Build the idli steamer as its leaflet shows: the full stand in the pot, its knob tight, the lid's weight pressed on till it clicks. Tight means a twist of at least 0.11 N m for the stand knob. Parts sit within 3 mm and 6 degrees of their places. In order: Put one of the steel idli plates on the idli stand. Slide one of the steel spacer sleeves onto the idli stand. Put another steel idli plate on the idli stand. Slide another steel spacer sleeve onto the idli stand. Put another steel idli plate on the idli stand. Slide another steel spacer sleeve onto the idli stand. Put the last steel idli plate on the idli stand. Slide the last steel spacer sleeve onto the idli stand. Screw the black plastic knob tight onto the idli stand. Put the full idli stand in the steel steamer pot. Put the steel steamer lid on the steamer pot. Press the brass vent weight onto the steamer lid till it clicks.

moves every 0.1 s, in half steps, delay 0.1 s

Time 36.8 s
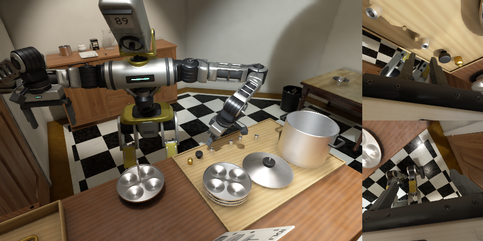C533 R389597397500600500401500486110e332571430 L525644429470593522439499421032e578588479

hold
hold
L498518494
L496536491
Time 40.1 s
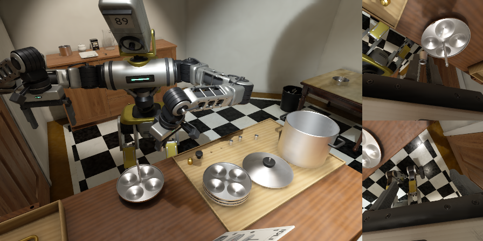C533 R389597397500600500401500486110e332571430 L473617390471593524439501421017e546582424

L429484449
L447504461
L470514477
L489510491
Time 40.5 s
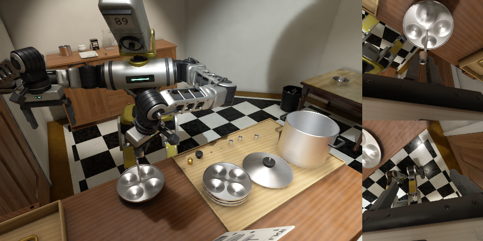C533 R389597397500600500401500486110e332571430 L459615381471593523439501421017e529579416

hold
hold
L489508509e500498500
L481516518e500502500
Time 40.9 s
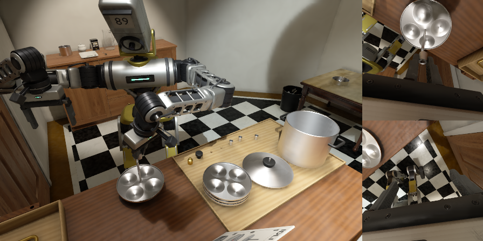C533 R389597397500600500401500486110e332571430 L459616380471593523439500421017e527579415

L484520516e499506498
L493520507
L498520501
L500520500
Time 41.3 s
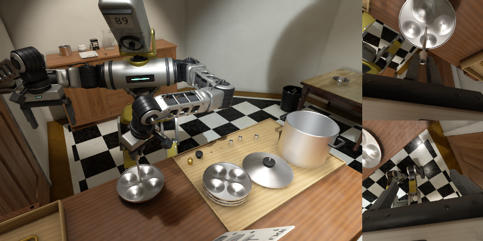C533 R389597397500600500401500486110e332571430 L456619383471593523439500421017e527580415

L500512500
hold
hold
L500530500
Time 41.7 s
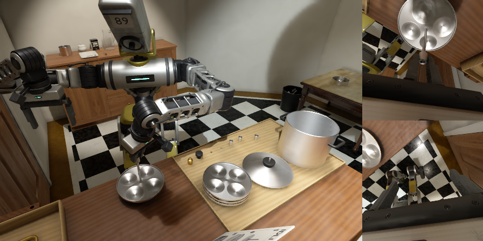C533 R389597397500600500401500486110e332571430 L456622383471593523439500421017e527582415

L500560500
L500574500
L500572500
L500572500
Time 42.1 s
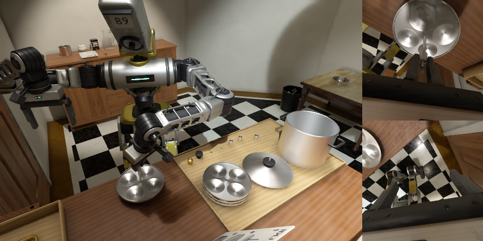C533 R389597397500600500401500486110e332571430 L456634383471593523439500421017e528587415

L500568500
L500552500
L500534500500500500515e501508502
L500514500
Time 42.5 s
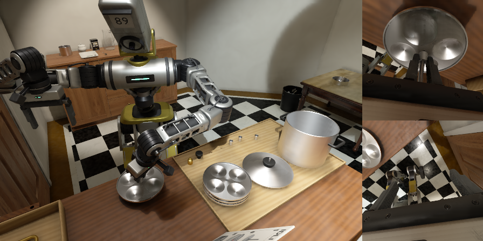C533 R389597397500600500401500486110e332571430 L456647383471593523439500421017e528595416

hold
hold
L500500500
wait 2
L530484484499500498500
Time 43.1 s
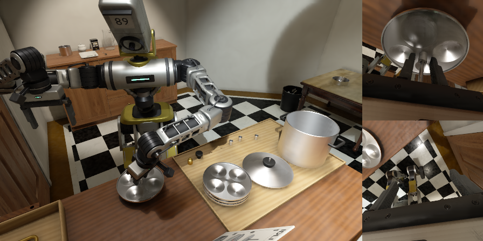C533 R389597397500600500401500486110e332571430 L456648383471593523439500421032e528594416

L562468471497500495500
L587466475494500494500
L597476493493500493486
L603484506493500490500
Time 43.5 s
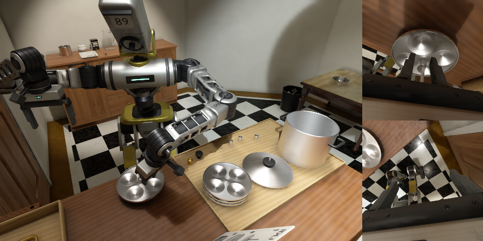C533 R389597397500600500401500486110e332571430 L467643379473594521439500421032e533591418

L604490515492500488500
L603496520492500488500e573480548
L602498523492500488500
L602498526493500490500
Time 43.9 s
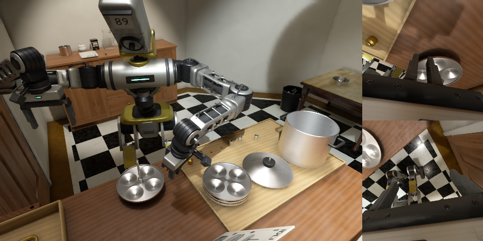C533 R389598397500600500401500486110e332572430 L489641381480597515439500421018e549588426

L603498528493500490500
L603500528493500490500
L600500527493500490500
L602500526492500488500
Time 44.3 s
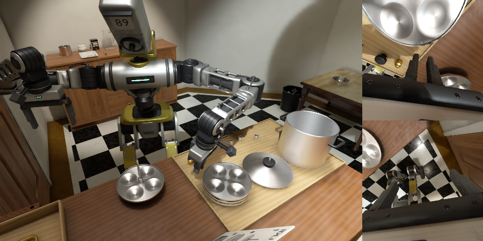C533 R389597397500600500401500486110e333572430 L508640386486599510439499421018e562587439

L602498526492500488500e542488566
L600498527493500490500
L596498525493500490500
L582500522494500492500
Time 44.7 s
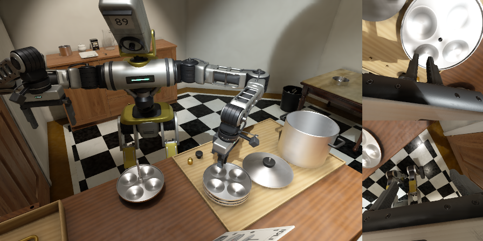C533 R389597397500600500401500486110e332571430 L533640393495600503439499421018e571585454

L562500517496500493500
L533500509
hold
hold
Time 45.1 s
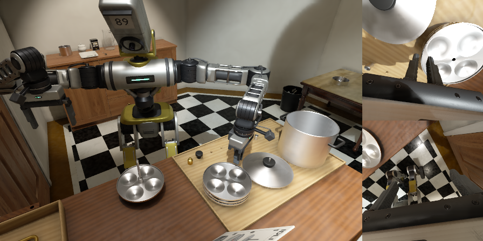C533 R389597397500600500401500486110e332572430 L546640397499600500439500421018e575585463

hold
hold
L500514500
L502530499
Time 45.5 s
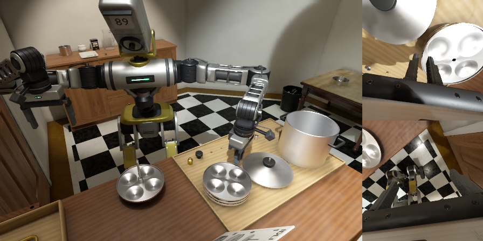C533 R389597397500600500401500486110e332572430 L546640397500600500439500421018e575585463

L502534499
L500528500499502498500
L498518501
L500510500500500500500
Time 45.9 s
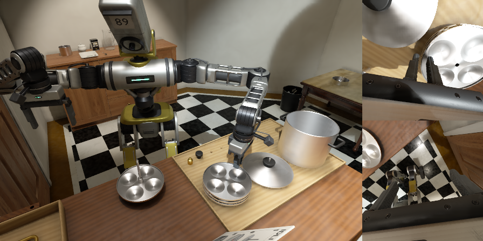C533 R389597397500600500401500486110e332572430 L546646396500600500439500421018e575587463

hold
L500502500
L500502500500500500482
hold
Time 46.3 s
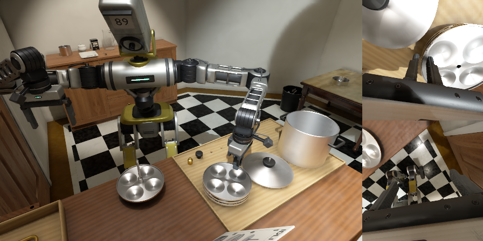C533 R389597397500600500401500486110e332572430 L546647397500600500439500421018e575587463

hold
hold
L500500500
L501488502
L500470500
